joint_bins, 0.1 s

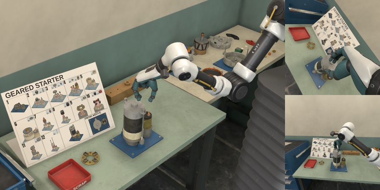R joints 28 0 97 -26 -96 37, 528 -306 258, 0 0 -100, 69 -72 0, 28, tips 15 24 125, 24 66 126, 6 67 126, -10 40 66, -21 39 60. Torso joints 449. Base. Camera 1203 754 1107, -44 -70 -56, -86 50 5

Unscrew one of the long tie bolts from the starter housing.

128 127 125 124 128 134 59 128 128 128 128 128 128 128 126 128 128 128 128 128 128 128 128 128 128 128
